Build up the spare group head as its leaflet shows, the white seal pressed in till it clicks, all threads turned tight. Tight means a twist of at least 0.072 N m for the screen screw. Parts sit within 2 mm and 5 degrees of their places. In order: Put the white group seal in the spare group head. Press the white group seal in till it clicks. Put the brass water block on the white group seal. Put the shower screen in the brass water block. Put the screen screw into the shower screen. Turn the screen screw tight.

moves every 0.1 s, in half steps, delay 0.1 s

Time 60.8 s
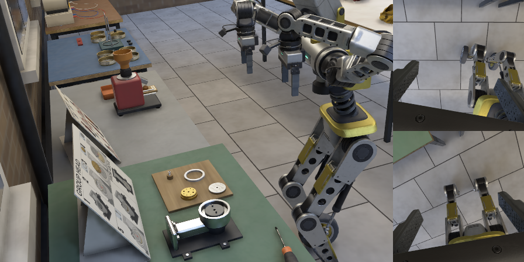C528 R537649657500600500493500600110e542606728 L564643583500600500493500600110e623606546

hold
B502500495
B508500482
B515500465
R496502502 B522499450
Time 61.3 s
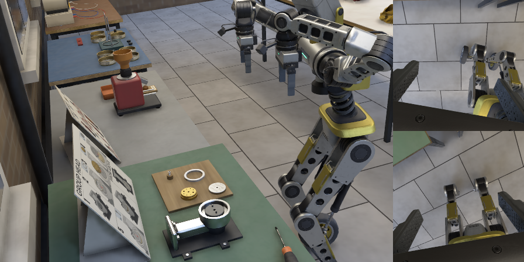C528 R534649661500600500498500600110e543605732 L557643586500600500498500600110e614606546

L496500503 B526498440
B529498434
R499500502 B529498433
B527499437
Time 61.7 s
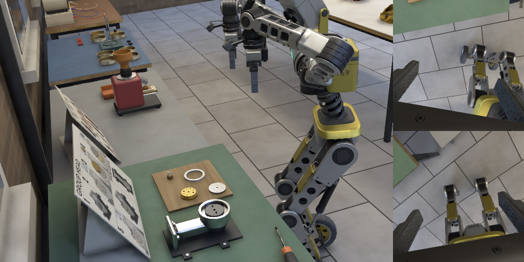C528 R524649676500600500514500599110e544606743 L534643598500600500514500599110e588606548

L500500500 B522499447
B516499461
L502500499 B509499478
hold
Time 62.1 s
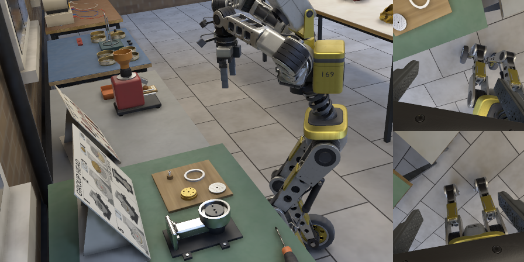C528 R517649691500600500529500596110e548606756 L516643612500600500529500596110e558606556

R501498496 L503500496
hold
R500500500
hold
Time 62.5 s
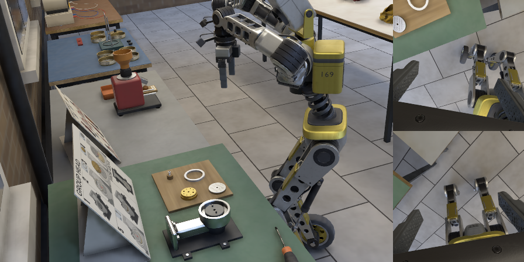C528 R518649691500600500529500596110e548606755 L517643612500600500529500596110e558606556

hold
hold
E507500
E529500
E562499
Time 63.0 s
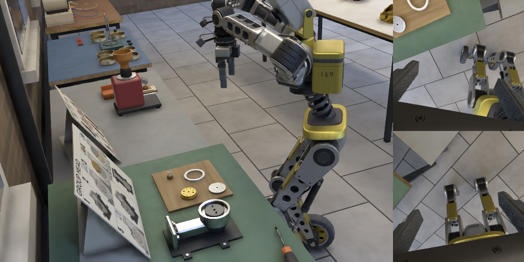C528 R518649691500600500529500596110e548606755 L516643612500600500529500596110e558606556

E593499
E612499
E612499
E593499
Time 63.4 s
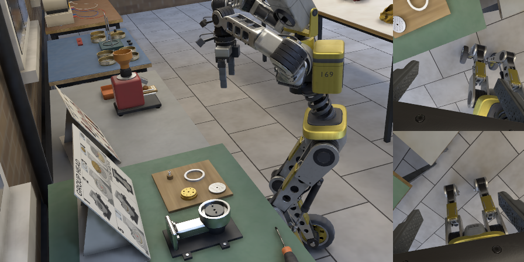C528 R518649691500600500529500596110e548606755 L516643612500600500529500596110e558606556

E559499
hold
hold
hold
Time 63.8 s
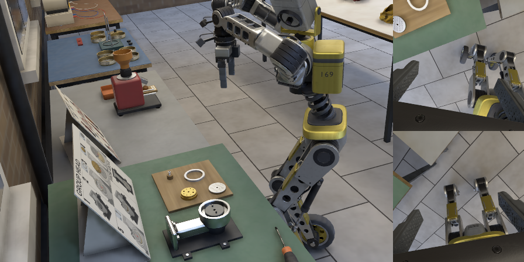C528 R518649691500600500529500596110e548606755 L516643612500600500529500596110e558606556

hold
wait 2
L488520489500490500476
L475542477500480500500
L461560465500472500500
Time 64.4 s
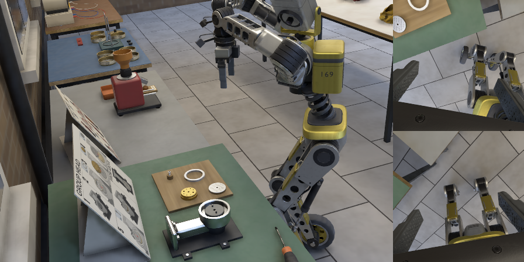C528 R518649691500600500529500596110e548606755 L516644611500600500526500597099e558607555

L455568460500468500500
L453574458500466500500
L452576457500464500500e488552484
L454576456498464501500
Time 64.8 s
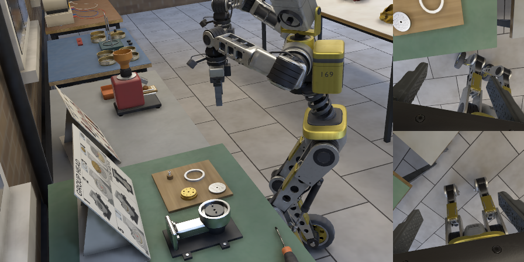C528 R518649691500600500529500596110e548606755 L505660602500600500500500600086e554621550

L454574456498464501500
L452574457498464501500
L452574457500464500500
L452576457500464500500
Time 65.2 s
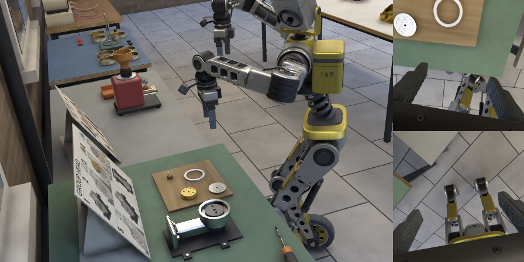C528 R518649691500600500529500596110e548606755 L497674593500600500477500597086e553627549

L452574457498464501500
L456570459498464501500
L460564463498464501500
L464560468498470501500
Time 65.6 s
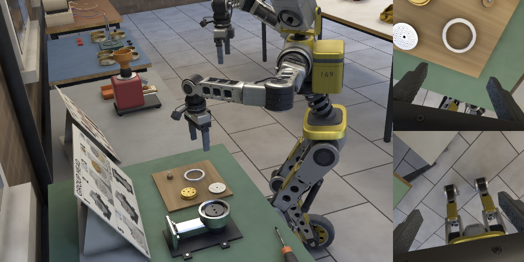C528 R518649691500600500529500596110e548606755 L486692583501600500449500586086e548636549

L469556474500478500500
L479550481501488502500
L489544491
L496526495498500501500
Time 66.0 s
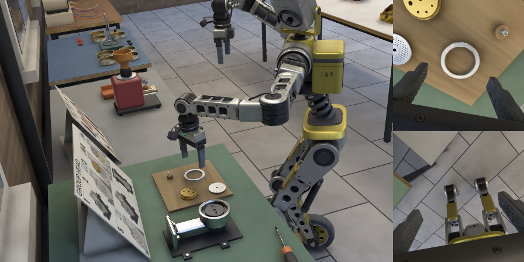C528 R518649691500600500529500596110e548606755 L480704578500600501438500578086e546644549

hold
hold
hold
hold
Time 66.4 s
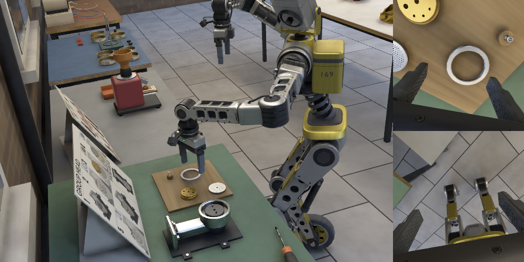C528 R518649691500600500529500596110e548606755 L480706578500600500438500578086e546645549

hold
L479506513
L463514524
L466526524
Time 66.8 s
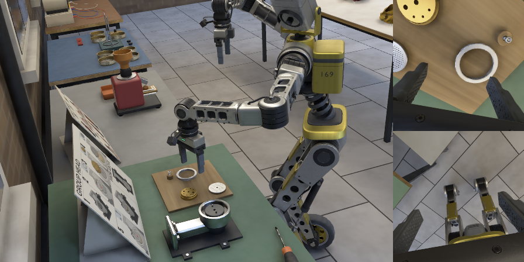C528 R518649691500600500529500596110e548606755 L479706579500600500438500578086e545650550

L479530516
L492534507
L497534503
L500524500
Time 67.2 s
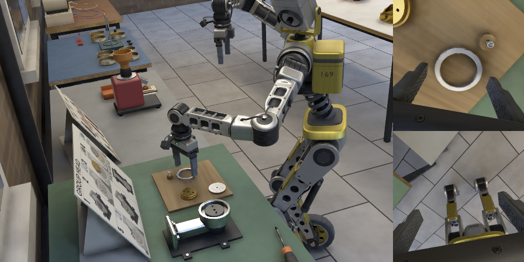C528 R518649691500600500529500596110e548606755 L473713582500600500438500578086e540663554

hold
hold
hold
L500500500500500500474
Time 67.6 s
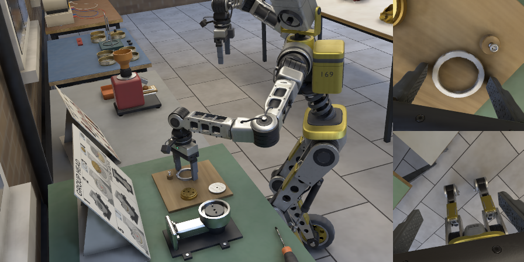C528 R518649691500600500529500596110e548606755 L473715582500600500438500578086e540664554

hold
hold
hold
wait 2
L500474500
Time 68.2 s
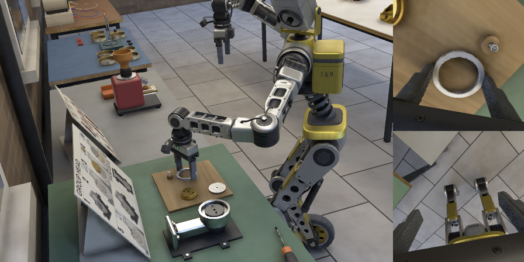C528 R518649691500600500529500596110e548606755 L473715582500600500438500578072e540663554

L502450499
L502438490500498500500
L506444476500494500500
L515454447500484500500
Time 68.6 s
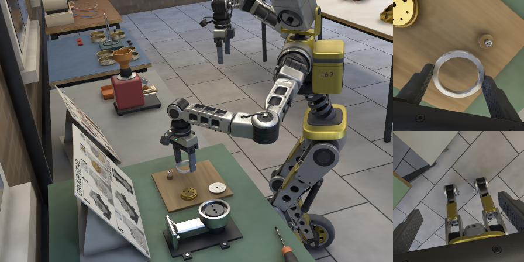C528 R518649691500600500529500596110e548606755 L474705581500600500437500578072e540660554

L524466424500474500500
L528468410502470499500e550350478
L528466404500468500500e546362495
L530466397500464500500
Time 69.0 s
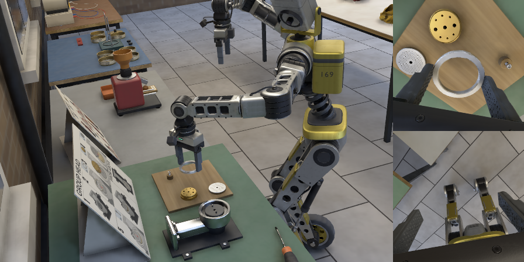C528 R518649691500600500529500596110e548606755 L480697562500600500422500562072e550632549

L532470396500464500500
L531470396500466500500
L530470397499468498500
L530470397499468498500
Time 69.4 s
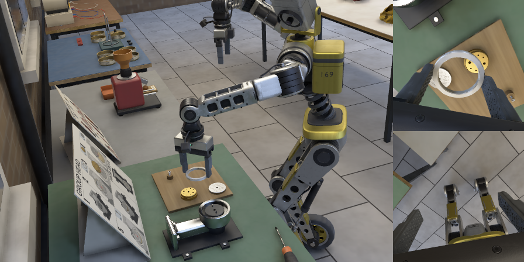C528 R518649691500600500529500596110e548606755 L486690540500600500408500540072e557621549

L531472399499466498500
L531472399498464501500
L530476403500464500500
L526482411499468498500
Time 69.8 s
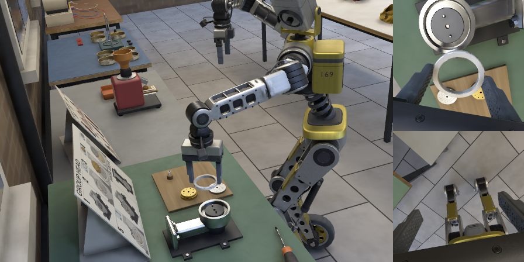C528 R518649691500600500529500596110e548606755 L493684518499600501401499515072e558621549

L523494422499470498500
L515510450499474498500
L507526478499480498500
L500524494
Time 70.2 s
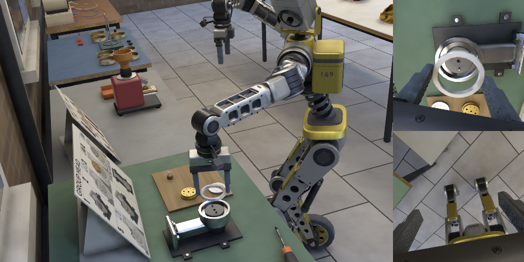C528 R518649691500600500529500596110e548606755 L497685507500600500400500496072e555625549

L498510501498496501500
hold
hold
L500520503
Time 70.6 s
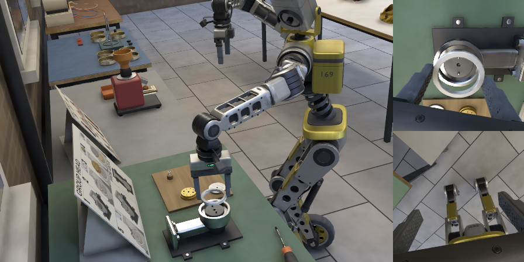C528 R518649691500600500529500596110e548606755 L497687507500600499400500494072e555625549

L498540504
L497544505503502500500
L498536504
L500528503500500500500
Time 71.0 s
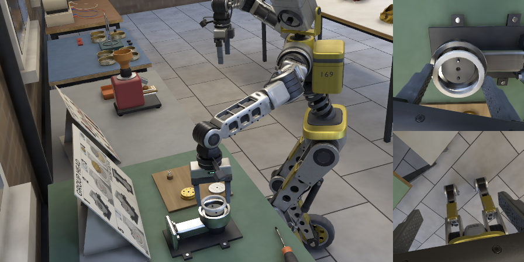C528 R518649691500600500529500596110e548606755 L496695508500600501400500494072e555627548

L500520503
L500512500
hold
hold
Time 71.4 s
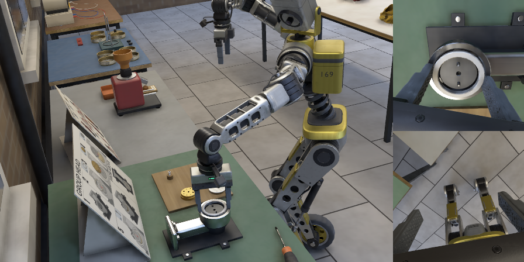C528 R518649691500600500529500596110e548606755 L496698508500600500400500494072e554628548

hold
L500498500500500500510
L500500500500500500506
hold
hold
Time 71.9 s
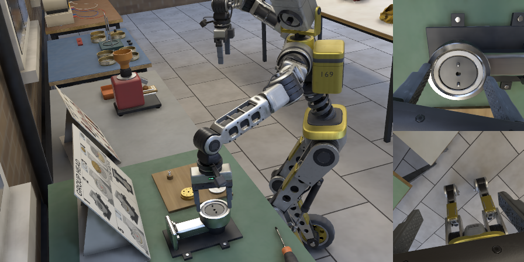C528 R518649691500600500529500596110e548606755 L496698508500600500400500494078e554628548

hold
hold
L500500500500500500470
hold
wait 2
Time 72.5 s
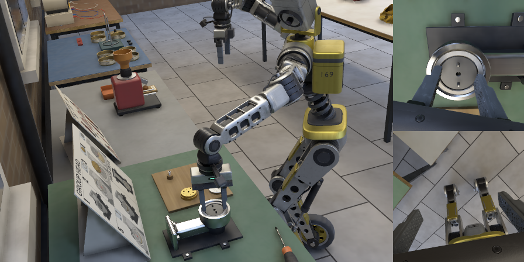C528 R518649691500600500529500596110e548606755 L496698508500600500400500494048e554628548

hold
L501504502
L501510502
L500514500
L500516500
L500522500
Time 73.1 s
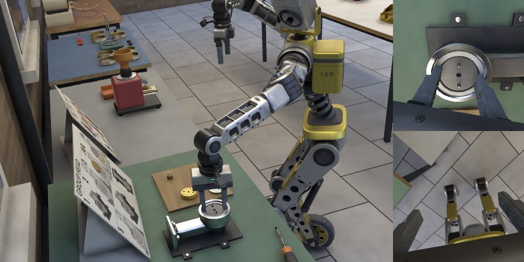C528 R518649691500600500529500596110e548605755 L496699508499600500400499494048e554628548

L500526500
L500532500
L500534500
hold
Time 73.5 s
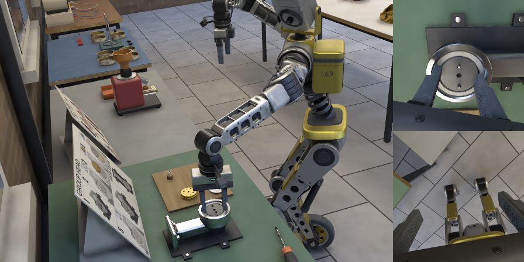C528 R518649691500600500529500596110e548606755 L497699508500600500400500494047e554629548

hold
hold
L500508500
L498482501
L495458510
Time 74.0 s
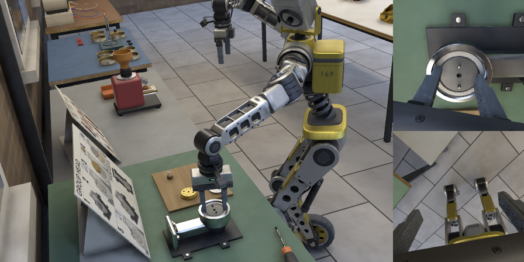C528 R518649691500600500529500596110e548606755 L497699508500600500400500494048e554628548

L490444522498496501500
L478462548500490500500
L465488570500484500500
L457504588500480500500
